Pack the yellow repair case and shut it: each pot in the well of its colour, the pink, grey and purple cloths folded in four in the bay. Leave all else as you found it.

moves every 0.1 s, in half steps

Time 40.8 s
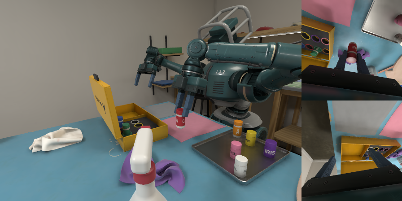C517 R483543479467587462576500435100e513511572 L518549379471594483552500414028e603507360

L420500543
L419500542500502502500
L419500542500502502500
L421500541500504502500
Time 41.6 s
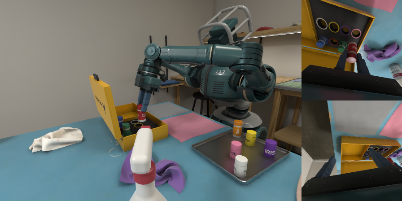C517 R483543479467587462576500435100e513511572 L483549398471594484548500412028e570506380

L419500542499504502500
L422500543
L434508536500502502500
L449520526
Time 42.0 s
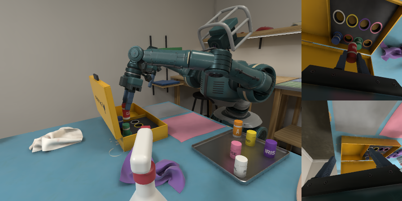C517 R483543480467587462576500435100e513511572 L467550407470594485546500411028e556510397

L468532514
L485540506
L494540499
L498534499
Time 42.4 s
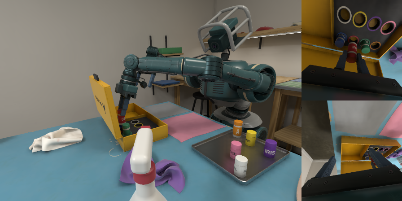C517 R483543479467587462576500435100e513511572 L463557410470594485546500411028e552515401

L500526500
L502516500
L502508500
hold
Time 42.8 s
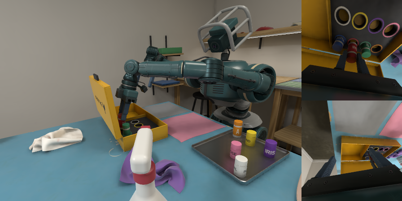C517 R483543479467587462576500435100e513511572 L463562409469594485546501411028e552516400

hold
hold
L500504502
L503510503
L502512501
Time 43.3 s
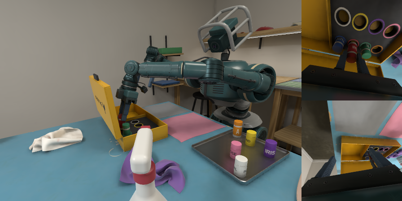C517 R483543479467587462576500435100e513511572 L463563410469594485546500411028e552517399

L502512500
L500512500
L500512500
L500514500
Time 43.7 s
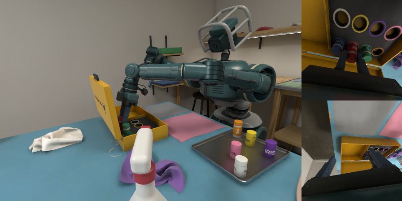C517 R483543479467587462576500435100e513511572 L463566410470594485546501411028e553518399

L500516498
L500514498
L500510500
hold
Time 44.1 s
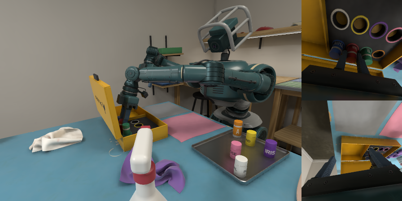C517 R483543479467587462576500435100e513511572 L463569410470594485546501411028e552519398

hold
L500500500
hold
L500500500500502500510
L500500500500502500506
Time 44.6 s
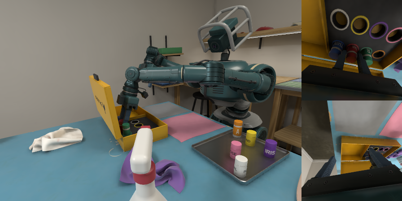C517 R483543479467587462576500435100e513511572 L463569410469594485546501411033e552519398

hold
hold
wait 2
L500490500
L500476500
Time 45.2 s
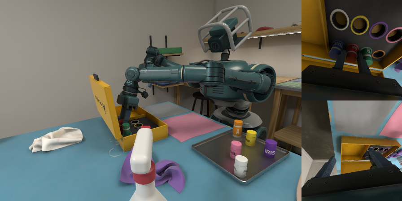C517 R483543479467587462576500435100e513511572 L463568410469594485545501411034e553519398

L502460500
L505452497
L521456485500498498500
L540466470500496498500e534466459
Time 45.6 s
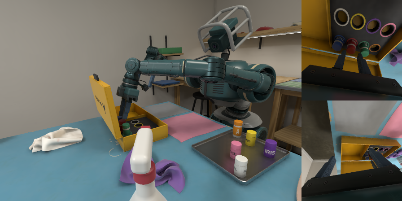C517 R483543479467587462576500435100e513511572 L464560409469594485545500411034e554515397

L559480455500496500500
L572494446502496500512
L576500445501494498500
L576502445501494498500
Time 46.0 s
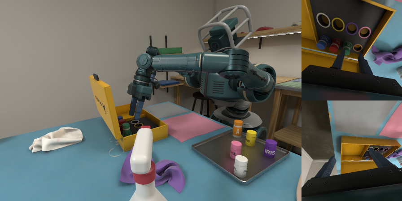C517 R483543479468587462576500435100e513511572 L479557398471594484549500413044e566509382

L577500445501494498500
L579502442
L577500443501496498500
L577502443501494496500e572498456
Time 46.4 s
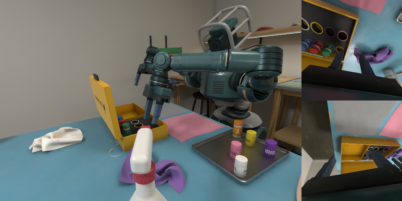C517 R483543479468587462576500435100e513511572 L496557385472595484552501414046e582509368

L576500445501494496500e573496462
L576500445501494498500
L577500443
L577502445501496498500
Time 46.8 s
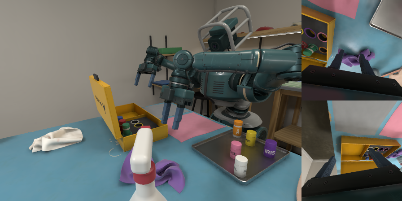C517 R483543479468587462576500435100e513511572 L512557373474595483555501417046e598510360

L577500445501494498500
L577500443501494498500
L576500445501494496500
L577502445
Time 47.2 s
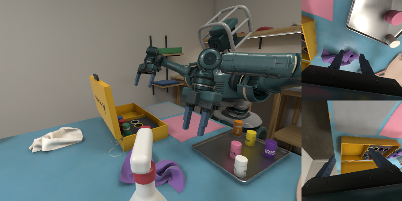C517 R483543479468587462576500435100e513511572 L528557361476596483558501419046e614515354

L577500445500496498500
L577500445500494498500
L576500445501494498500
L572504448501494498500
